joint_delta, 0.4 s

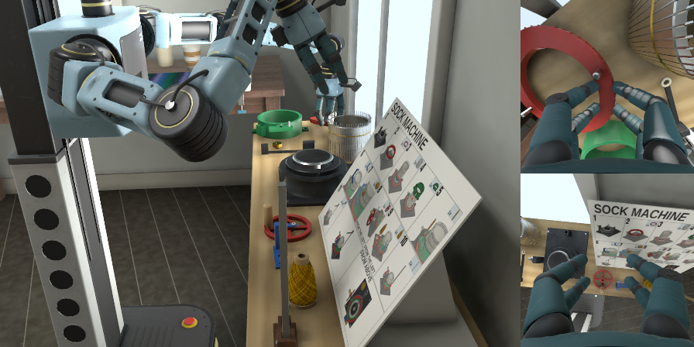R joints 75 42 -37 109 -112 115 -48, 514 -212 1085, 44 5 -89, 11 -99 0, 51, tips 19 -34 131, 19 34 131, -19 34 131, -19 -34 131. L joints 84 42 -94 60 -88 81 -103, 585 324 812, -2 -4 -100, -50 -86 5, 15, tips 19 13 127, 19 -18 132, -19 -17 132, -19 14 129. Torso joints 621. Base. Camera 405 -1119 1321, -2 91 -42, 100 0 -4

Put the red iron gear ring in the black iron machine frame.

R499501501501501500501501t500500500i500500500m500500500r500500500 L591517526546511607532485t499469480i500553446m500553445r500453455 B500500500
